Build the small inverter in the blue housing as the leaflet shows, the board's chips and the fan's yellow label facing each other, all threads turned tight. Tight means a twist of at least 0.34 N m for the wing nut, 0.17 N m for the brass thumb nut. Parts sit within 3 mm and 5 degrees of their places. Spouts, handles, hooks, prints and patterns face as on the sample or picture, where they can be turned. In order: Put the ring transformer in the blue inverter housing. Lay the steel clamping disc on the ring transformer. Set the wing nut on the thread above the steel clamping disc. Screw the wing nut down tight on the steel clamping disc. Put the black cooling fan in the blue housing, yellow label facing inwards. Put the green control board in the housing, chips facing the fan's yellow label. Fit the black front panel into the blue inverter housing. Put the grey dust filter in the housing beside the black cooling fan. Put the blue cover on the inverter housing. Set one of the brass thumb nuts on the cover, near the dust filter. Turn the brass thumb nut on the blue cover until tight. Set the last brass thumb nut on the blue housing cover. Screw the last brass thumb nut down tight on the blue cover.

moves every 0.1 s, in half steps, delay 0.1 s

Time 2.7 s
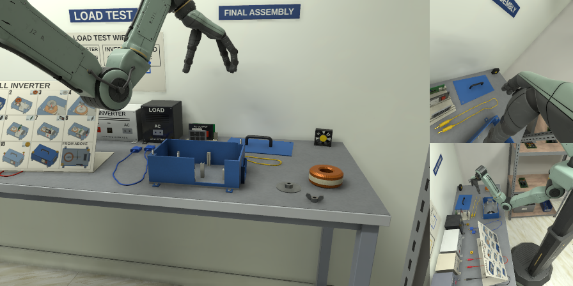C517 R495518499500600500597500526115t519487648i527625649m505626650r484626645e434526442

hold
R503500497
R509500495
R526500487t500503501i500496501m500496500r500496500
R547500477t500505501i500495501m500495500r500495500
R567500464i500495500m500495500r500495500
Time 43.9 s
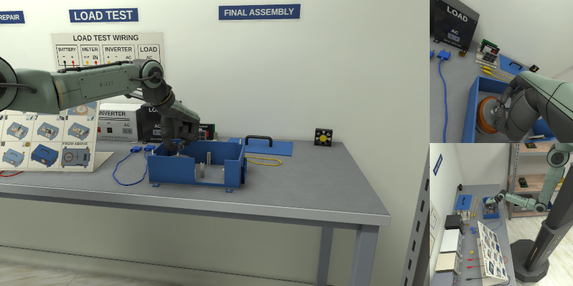C517 R473576472499600500564501577003t523539628i525570630m508554576r486552567e403514381

hold
R500498500e500490500
hold
hold
hold
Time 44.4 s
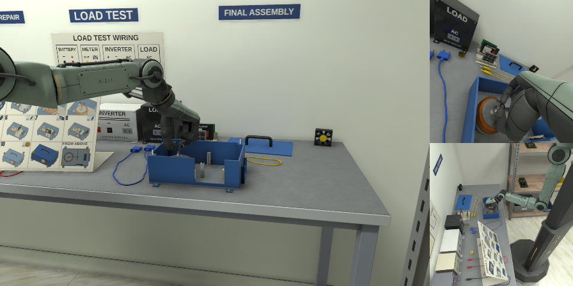C517 R473575472500600500564501577003t523539628i525570630m508554576r486552567e403511381

hold
hold
R500500500497500497500
R499500499497500494500
R497500500496500493500
R497502500493500493500
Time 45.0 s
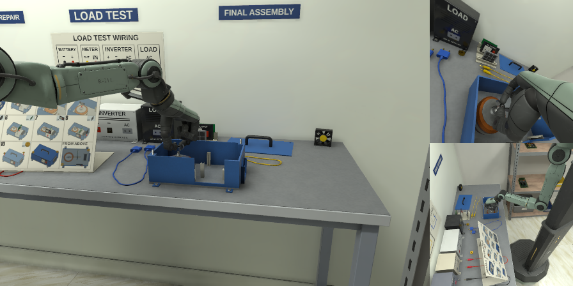C517 R473576472502600498564500577003t523539628i525570630m508554576r486552567e402511380

R500506500
R500510500499500499500
R500510500
R500510500
R500510500
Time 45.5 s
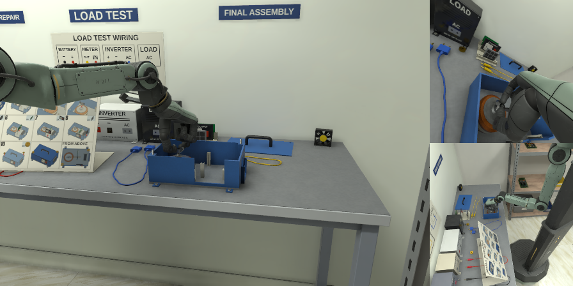C517 R473578472505600495564500577003t523539628i525570630m508554576r486552567e403511380

R500508500
hold
R500502500
hold
hold
R500502500501516499500
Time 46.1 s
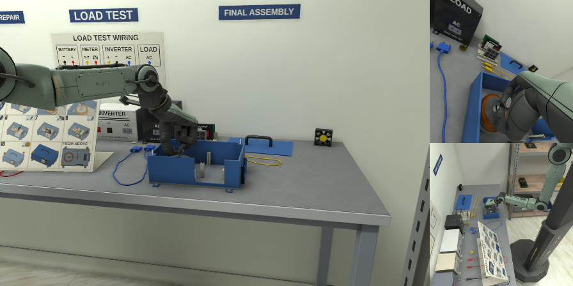C517 R473579472505600495564500577004t523539628i525570630m508554576r486552567e403511381

R499502499501534499500
R500502497501542499500
R500502497501544499500
R500502497503546497500
R497502497503550497500t503506498i501494497
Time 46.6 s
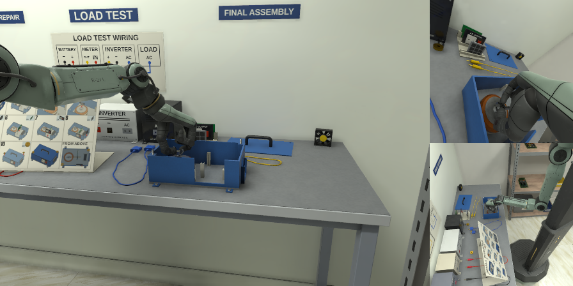C517 R473579472505600496586498550003t521539628i525569629m508554576r486552567e403511381

R497502497503556497500
R497502497501560499500
R497502497501564499500
R496502498502566496500
R496500498502556496500
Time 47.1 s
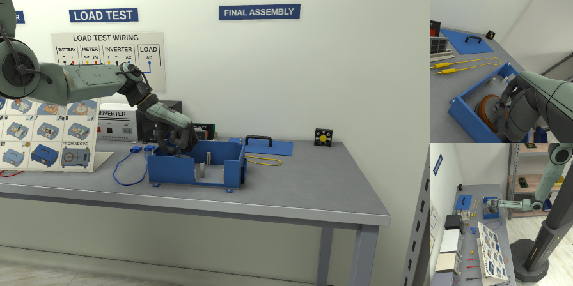C517 R473579471505600496600495496003t522540628i525570630m508554576r486552567e407510390

R497500500501542499500
R497502500500528500500
R499502499500516500500t503503499i500495498
Rt503504499
Rt502505498i500494497
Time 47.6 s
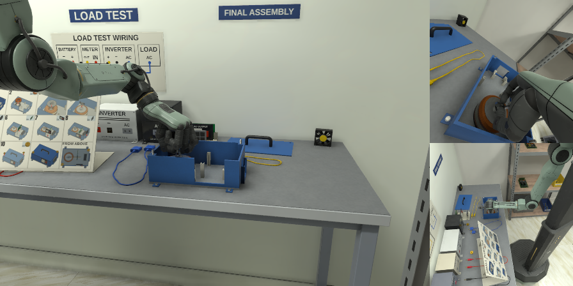C517 R473579471506600495594493466003t523539628i525570630m508554576r486552567e410509400

Rt502506498i501493497
hold
Rt501504499i501495498
Rt500501500i500499500
Rt500499500i500501500
hold
Rt501499500i500501500
Rt500499500
Rt500496501i499503500
Rt500494501i499507500m500499504r500498504
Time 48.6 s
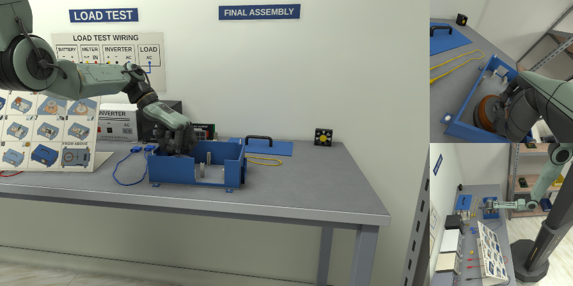C517 R472579471506600495594493466006t523538628i524572630m508554576r486552567e410509401

Rt500496500i499507500m500500507r500497507
Rt499499500i499504500m500500507r500498509
R499496501t499499500m500500507r500499507
R499490501m500499506r500500505
R499480501
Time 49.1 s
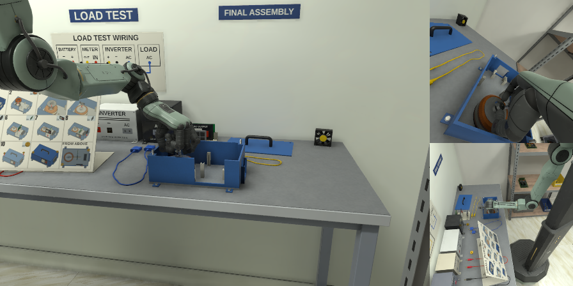C517 R472579471505600495594493466012t522534628i523579630m508553586r486549577e410509400

R500462500m500500503
R500450500r500500501
R500460500
R500476500
hold
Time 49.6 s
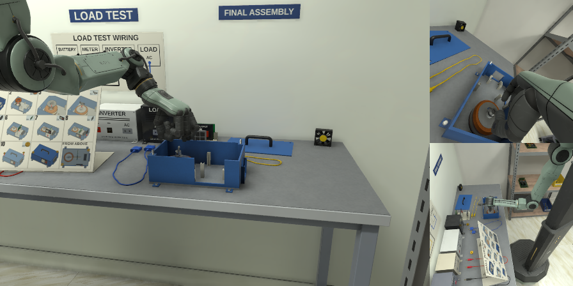C517 R472569471506600495594493466013t522533629i523579630m508552590r486549580e410509399

R500498500
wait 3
Rt501501500i500501501
Rt518510503i499513507m499500509r500499502
Rt544529499i499541511m498515540r500500523
Rt554550485i505572497m497568559r496536559
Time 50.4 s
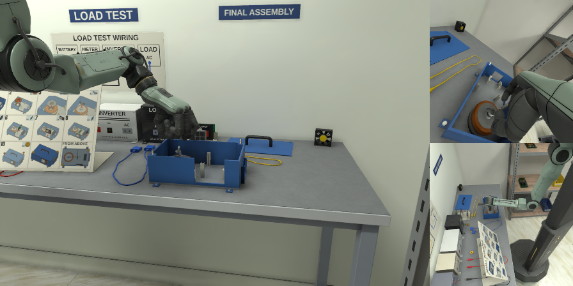C517 R472568471506600495594493466013t527536630i523583633m508552592r486548580e410509399

Rt538563468i508568483m498619526r492599550
Rt504563459i510542480m500610486r492619508
Rt488541471i507516488r496583476
Rt491517486m501516487
Rt496500501i497487512m500492507r500504496
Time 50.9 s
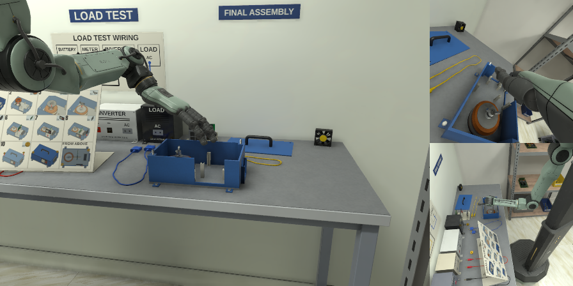C517 R472568471506600495594493466035t577619590i532666622m506679626r478665625e410509399

Rt496481513i490452530m499441527r501466521
Rt485464517i490415530m500390504r505407516
Rt471451509i495412513m502392456r508387470
Rt462451495i499446500m503439445r507423439
Rt472466492r503474454
